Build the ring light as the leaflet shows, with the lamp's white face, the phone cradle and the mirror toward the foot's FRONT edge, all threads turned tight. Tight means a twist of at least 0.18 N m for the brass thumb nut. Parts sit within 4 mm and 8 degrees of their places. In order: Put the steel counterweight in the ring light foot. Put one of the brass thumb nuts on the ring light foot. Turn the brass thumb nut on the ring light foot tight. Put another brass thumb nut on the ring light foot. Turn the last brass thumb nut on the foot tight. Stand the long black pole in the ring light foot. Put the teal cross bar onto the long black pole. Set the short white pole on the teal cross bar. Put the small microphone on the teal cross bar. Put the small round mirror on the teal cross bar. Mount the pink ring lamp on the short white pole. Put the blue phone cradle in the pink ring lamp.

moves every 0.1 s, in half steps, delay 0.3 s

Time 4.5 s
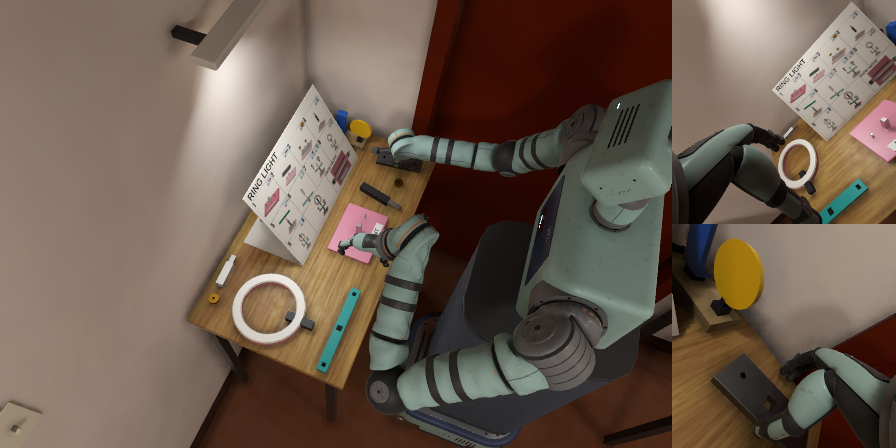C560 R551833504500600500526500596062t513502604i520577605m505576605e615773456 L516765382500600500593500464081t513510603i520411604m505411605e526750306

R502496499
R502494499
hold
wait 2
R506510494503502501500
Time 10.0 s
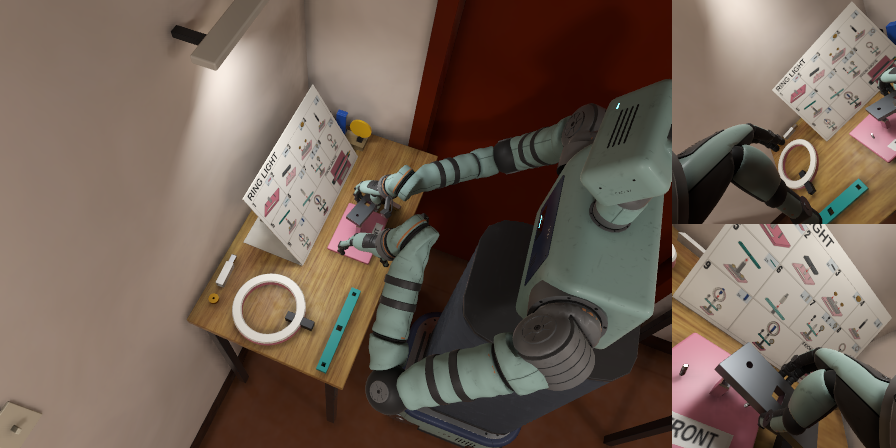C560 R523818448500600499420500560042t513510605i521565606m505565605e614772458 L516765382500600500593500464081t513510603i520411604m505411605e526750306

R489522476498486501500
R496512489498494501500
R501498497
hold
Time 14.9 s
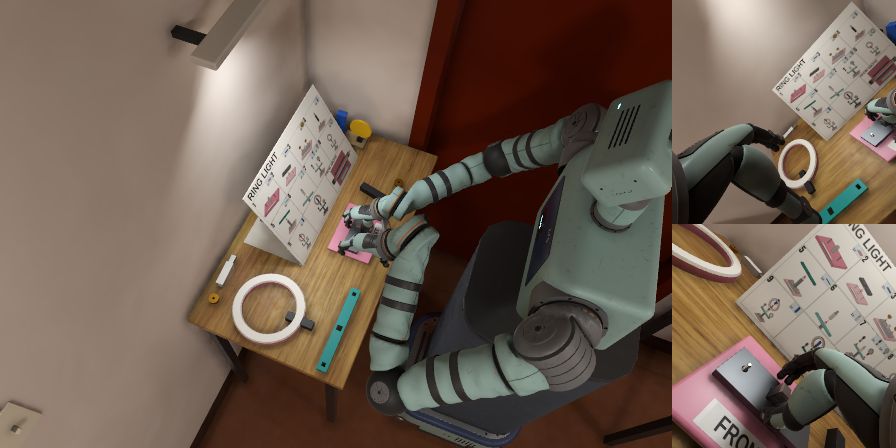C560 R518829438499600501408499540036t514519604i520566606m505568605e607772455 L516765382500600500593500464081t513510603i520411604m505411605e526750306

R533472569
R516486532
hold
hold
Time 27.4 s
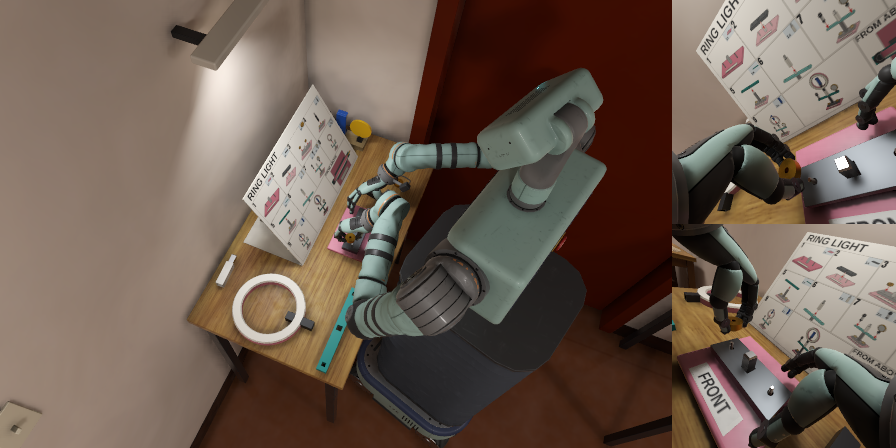C560 R524831452497590457400500506076t513495604i520583605m505584605e620781466 L512824425499600500600501500020t513478604i520446605m506445605e518785352

hold
hold
hold
L500496497
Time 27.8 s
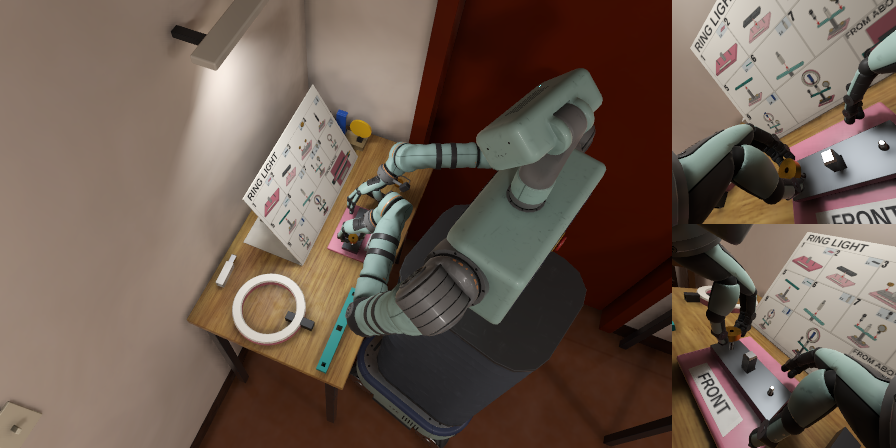C560 R524831451497590457400500506076t513495604i520583605m505584605e620781466 L513826426499600500600501500020t513478604i520446605m506445605e518785353

L500494497
hold
hold
hold
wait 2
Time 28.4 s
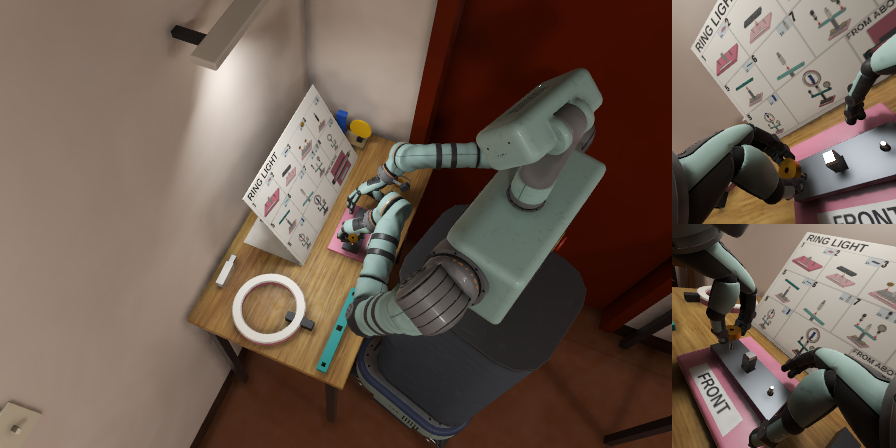C560 R524831451497590457400500506076t513495604i520583605m505584605e620781466 L513826426499600500600501500020t513478604i520446605m506445605e518785353

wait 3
R501504499 L500500500497502500500
R501510499 L500504500
R500512497 L500504500
R500512497 L499502499
R500510497 L500504497
R501512499503500500500 L500508497
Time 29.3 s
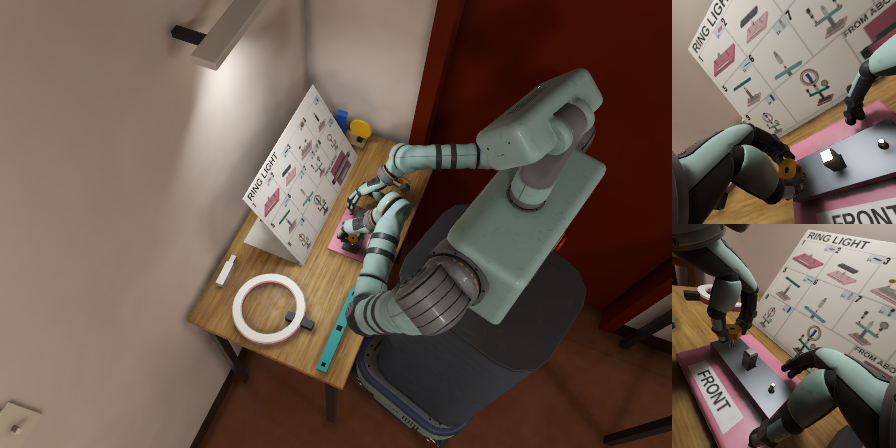C560 R524832452497590457400500506076t513495604i520583605m505584605e620781466 L513827426499600499600501499020t513478604i520446605m506445605e518785354

R503516497 L500510497
R503522497 L500510497
Rm498500502 L500508500
R502520494500498494500 L500506500500502500500
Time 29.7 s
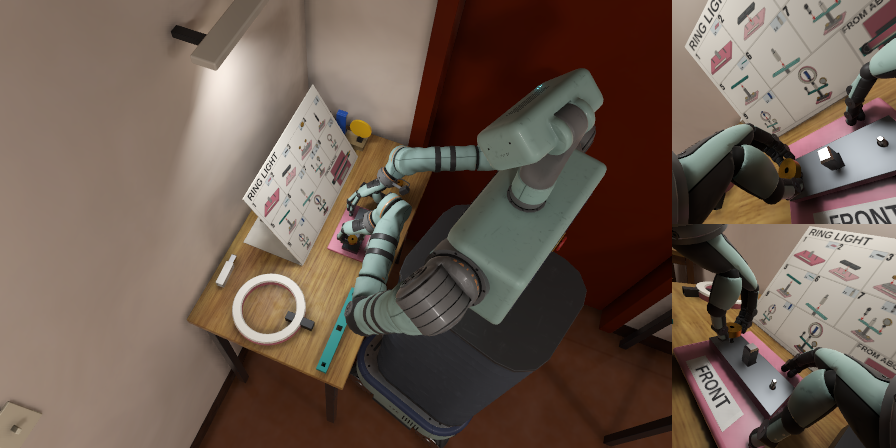C560 R524834452496591458400499506076t513495604i520583605m507583604e620781465 L513828426499600499600501499020t513478604i520446605m506445605e517785354

Rm497501503 L500502500500516500500
Rm496502503 L500500500500530500500
Rt498502501m496502504 L500498500500536500500t502485496m499510496e444478491
Rm495502504 L499498499499538499500
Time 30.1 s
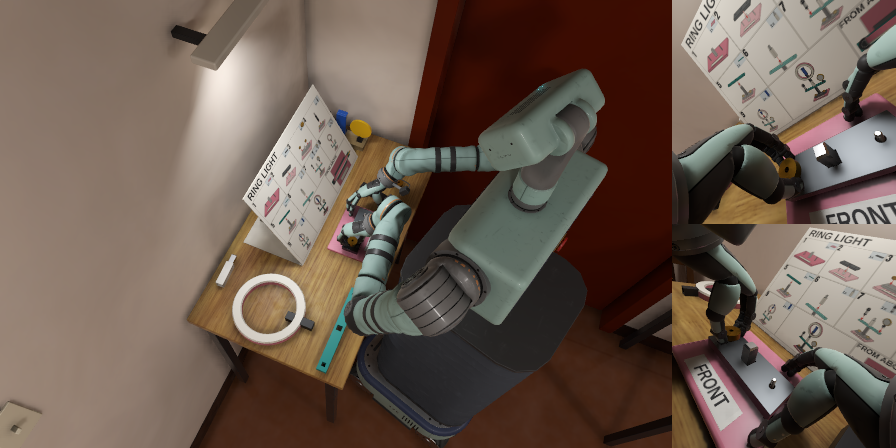C560 R523835452495591458400497506077t514494604i520583605m508583603e619781465 L513830426499600499600501497020t513478604i520446605m506444605e516784354

L499500499499538499500
Rt498502500m494503503 L500498500500538500500
L500498500501538499500
Rm494503503 L500500500500534497500e454468497
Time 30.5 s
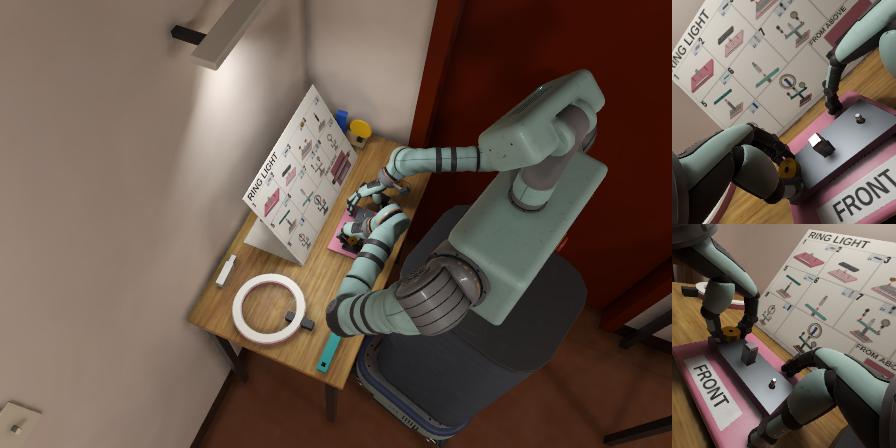C560 R523835452494591459400496506076t513494605i520583605m508582605e620782465 L513830426498600499595502470020t514478604i520446605m505445605e506780352

Rm493503503 L500498500499520499500
Rm493503502 L500498500
Rt499502500m493504502
Rm492504502 Lt499485496
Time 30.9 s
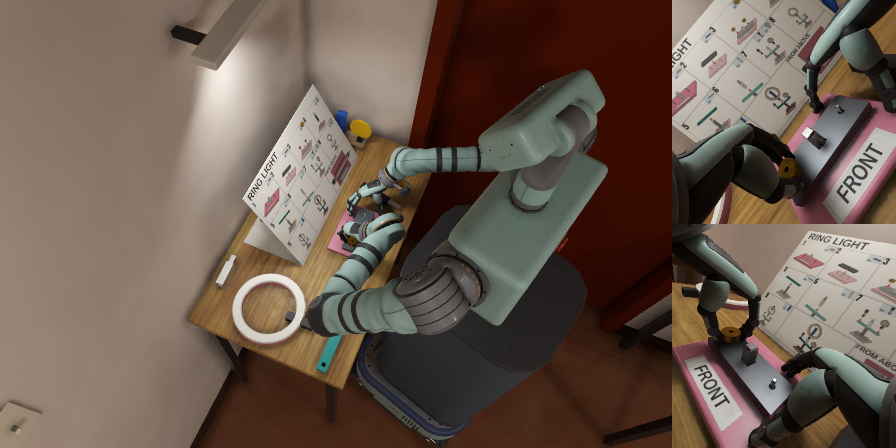C560 R523834452494591459400496506076t513494604i520583605m507583605e620782465 L513830426498600500584502446020t515478604i520446605m505445605e496774350

Rt499502500 Lt499489497i499507498m500507497
Lt500496499i499503499m500502499
Rm492504501 Lt500501500i500499500m500499500
Rm492505501 Lt501502500i500499500
Lt500502500i500499500m500499500
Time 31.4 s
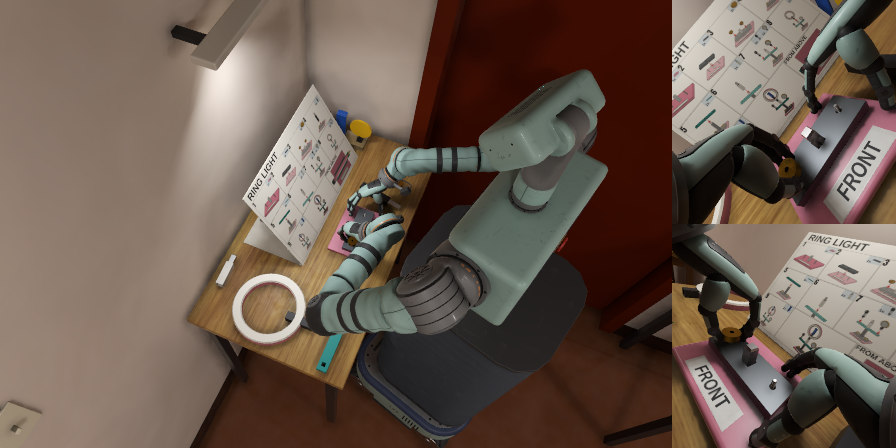C560 R523834452494591459400496506076t512495604i520583605m506583605e620782465 L513830426498600499584501445020t514478604i520445605m505445605e494773351

Rt500502501 Lt500503500i500499500m500499500
R501522499 L497500500500500500500t500506500i500494500m500495500
Lt499508500i499489499m500490499
Lm501490499
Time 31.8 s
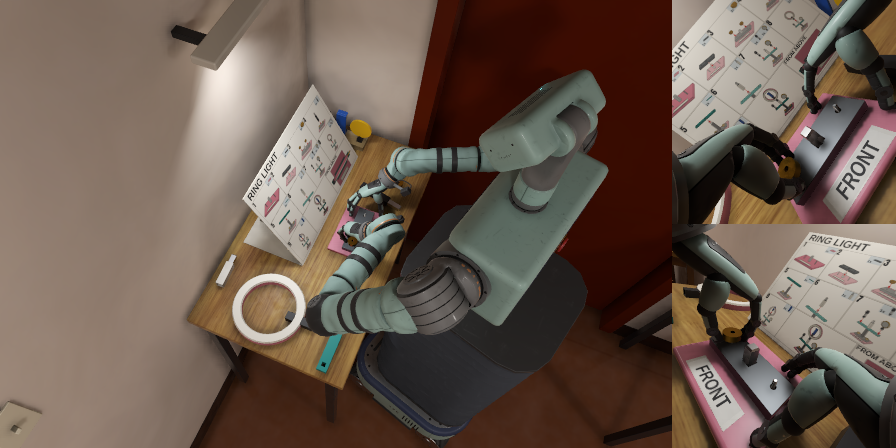C560 R524834451494591459400496506076t512495604i520583605m506583605e620782465 L513830426498600499584501445025t514479604i521443606m505442606e495773350

Rt501501500 Li500495500m501495500
Lt499502500
Lm500501500
Li500501500m500501500
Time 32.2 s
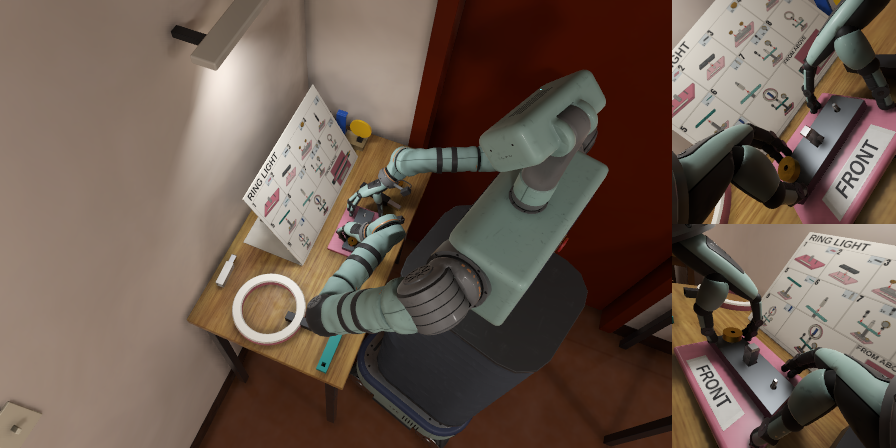C560 R524834451494591459400496505075t512496605i520583605m505584605e620782465 L513830425498600500584501445040t514486604i520434605m505434605e495773350

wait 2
Rm492505501
L496498502
L490496505500500497500
Rt501500500 L482496505501500496500
L470496500
L463498497
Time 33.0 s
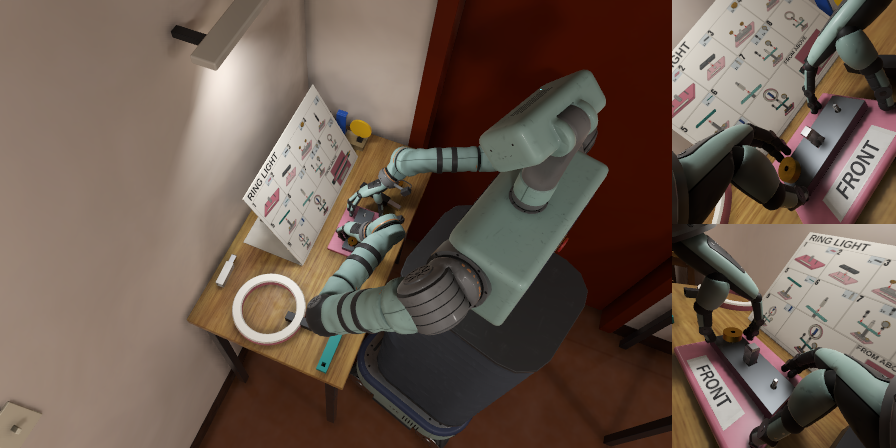C560 R524834451494591459400496505075t513496605i520583605m505584605e620782465 L513830426498600500584501445043t513488604i520433605m506433605e495773350

L462500504
L464500519
Rt499500500 L478498537500498500500t501496500e496490529
L497498546t504493500e508496542
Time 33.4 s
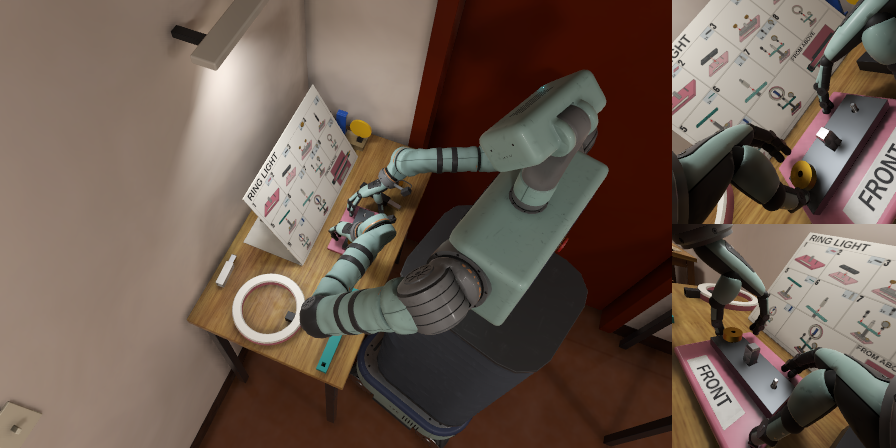C560 R524834451494591459400496505076t513496605i520583605m505584605e620782465 L507830425500600500584500445045t512491604i520433605m506433605e491770349

Rt499499500m493504502 L532500536t507493501e525510535
L558498519t514494502e534522522
Rm494506502 L548498489t516500502
L516502458t514512503
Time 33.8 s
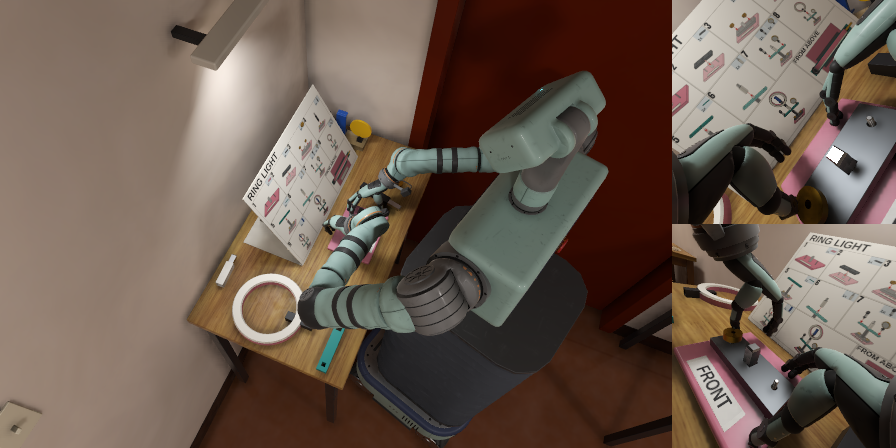C560 R523834451494591459400496506076t513495604i520583605m505583605e620782465 L504830431499600500584501445043t499488603i520433605m506433605e490768353

Rm493508502 L487504454t508520503
Rt499500500m492508501 L473504468t499527504
Rm491507501 L467504486t492531504
L469504505t485534504e483484507
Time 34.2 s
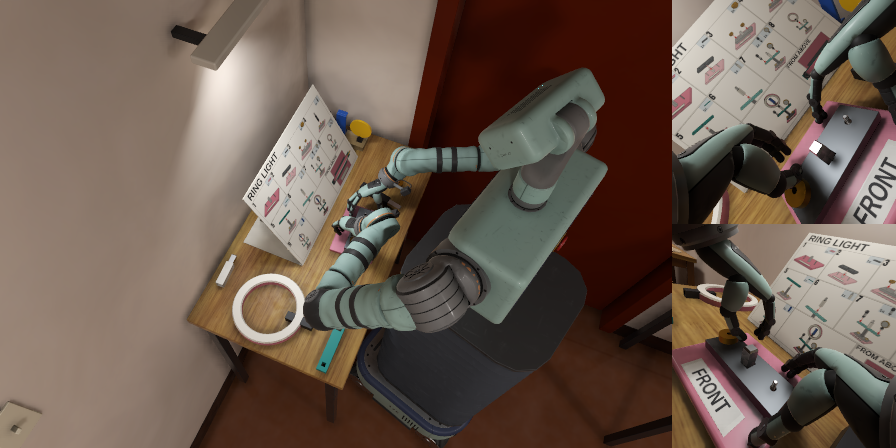C560 R524834452494591458400495505075t514495605i520583605m507583605e620782465 L510829429499600501584501446021t525466600i520433605m506433605e493771352

L483506525t483533502
Rm491507501 L502508537t483529500
L536508526t486524498
L561506506t488519497
